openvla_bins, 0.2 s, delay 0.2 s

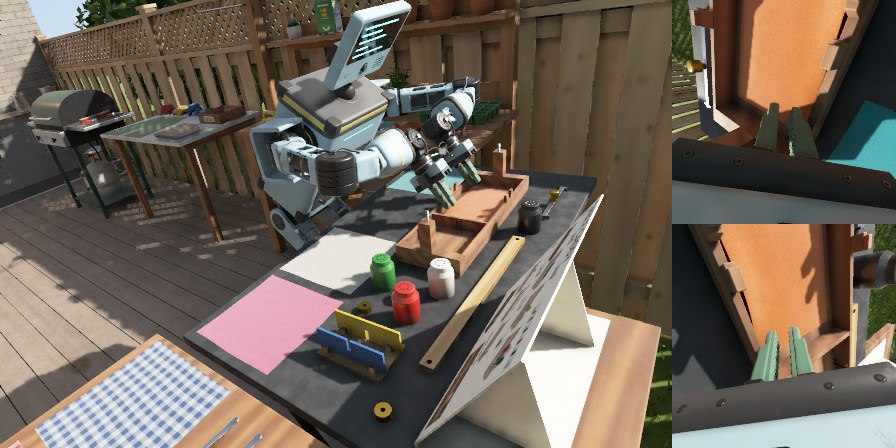R 330 -61 1216, 58 81 2, 53 -36 -77, 14. L 439 -139 1330, 58 81 4, -54 35 77, 14. Base. Camera 1425, -17 -87 -47

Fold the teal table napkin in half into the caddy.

122 120 127 128 128 128 41 122 119 127 128 128 128 46 128 128 128
